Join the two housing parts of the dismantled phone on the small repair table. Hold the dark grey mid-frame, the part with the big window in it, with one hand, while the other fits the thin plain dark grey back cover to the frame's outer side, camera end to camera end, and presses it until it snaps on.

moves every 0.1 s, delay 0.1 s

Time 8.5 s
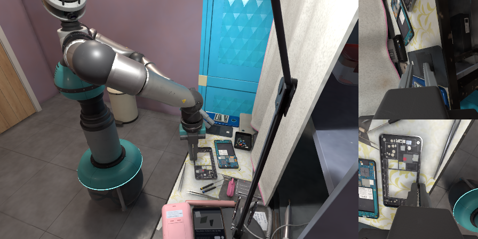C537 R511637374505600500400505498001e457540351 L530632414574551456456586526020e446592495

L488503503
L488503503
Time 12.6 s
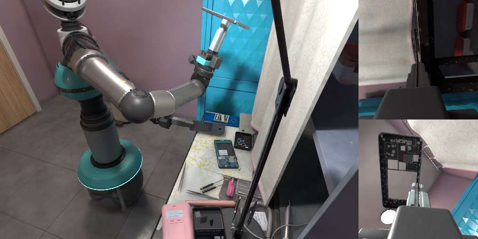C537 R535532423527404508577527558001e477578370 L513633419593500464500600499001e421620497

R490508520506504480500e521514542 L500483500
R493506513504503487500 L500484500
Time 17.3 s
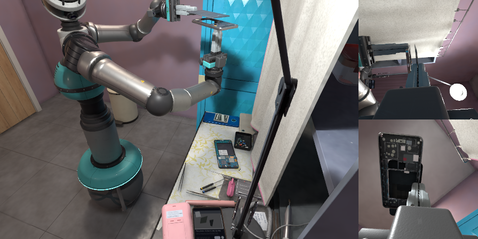C537 R531534430500400500584500554001e484583384 L513530440561493421497400507001e441569533

L505507487
L503506493
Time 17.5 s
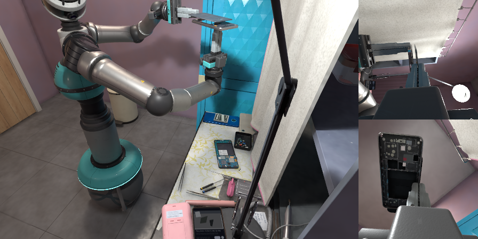C537 R531534430500400499584500554001e484583384 L514532437561494421497400505001e442569531

L501505498
hold
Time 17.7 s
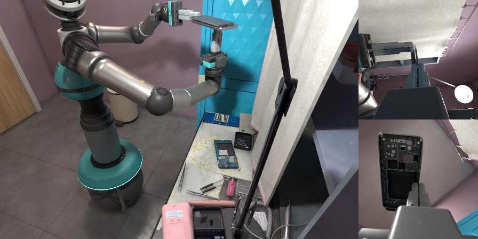C537 R531534430500400499584500554001e484583384 L515533436561494421497400505001e443570530

L500502500500500499517
L500501500
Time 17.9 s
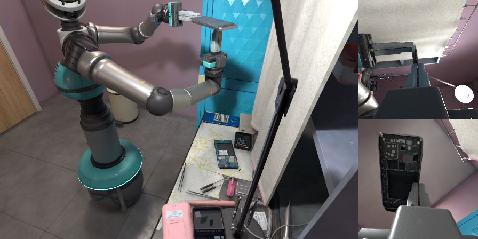C537 R531534430500400499584500554001e484583384 L515533436561494421497400505001e442570530

hold
hold
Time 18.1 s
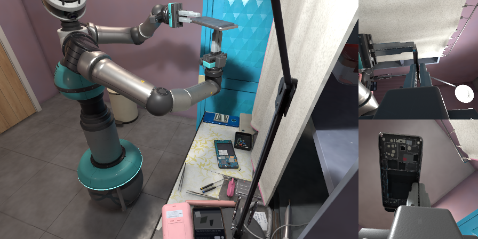C537 R531534430500400500584500554001e484583384 L515534436561494421496400505015e442570530

L500500500500501501500
L500501500502503501500e499488505
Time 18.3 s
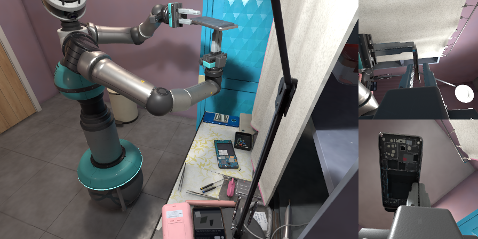C537 R531534430500400500584500554001e484583384 L515534436561494421496400505018e442570530

L500502500504504502500
L501502501504505502500
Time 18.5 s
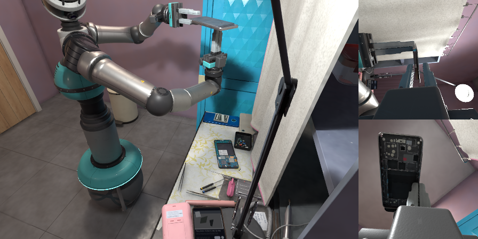C537 R531534430500400500584500554001e484583384 L515534436559496419497400503018e442566532

L500502500504505502500e500489502
hold
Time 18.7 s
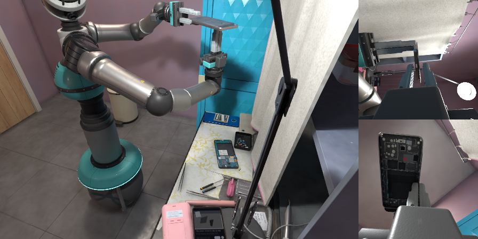C537 R531534430500400500584500554001e484583384 L515535436556499417499400500018e442564532

hold
hold
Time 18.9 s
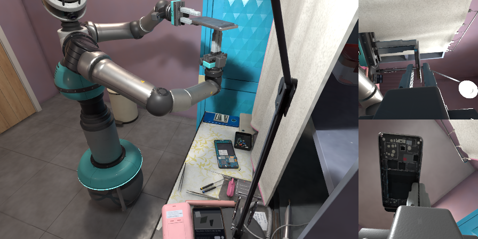C537 R531534430500400500584500554001e484583383 L515535436555501416500400499018e442564532

hold
L505500493
L510500485
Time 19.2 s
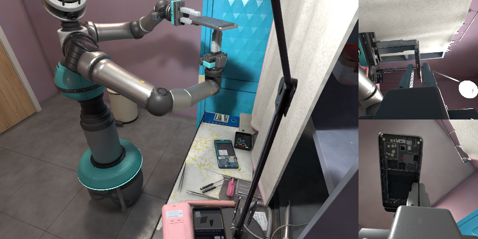C537 R531534430500400500584500554001e484583383 L515535436555501416500400499018e443564531

L514500478e511490482
L516500477e513491477
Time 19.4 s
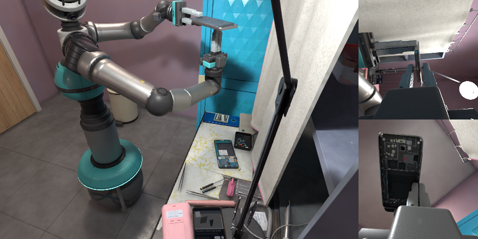C537 R532534430500400499584500554001e484583384 L518535431555501416500400499018e445562527

L517500476
L517502475500499501500
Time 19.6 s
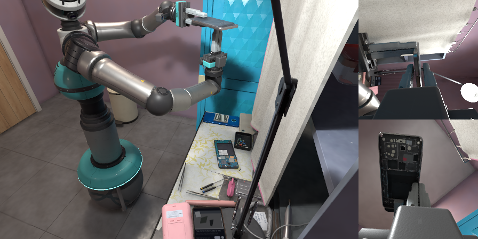C537 R531534430500400500584500554001e484583384 L522535426555501416500400499018e448561522

L516500475
L515500476
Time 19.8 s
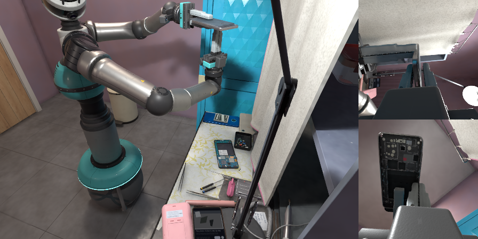C537 R531534430500400500584500554001e484583384 L525535421555502417501400499018e451560516

L512500482
L509500489
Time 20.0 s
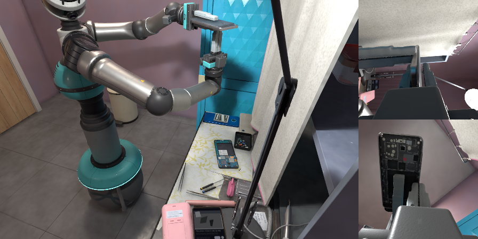C537 R532534430500400499584500554001e484583384 L528535415555502417501400498018e452560510

L507500492
L506500492
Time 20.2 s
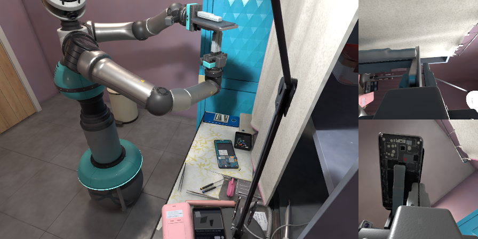C537 R531534430500400499584500554001e484583384 L530535413555502417501400499018e453559508

L503500495
R500500500499500500500 L500499500
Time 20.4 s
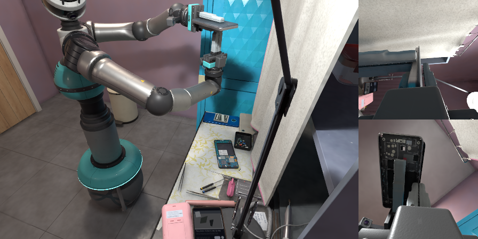C537 R532534430500400499584500554001e484583384 L531535412555502417501400499018e453559506

R499500501 L494500509
L488500518
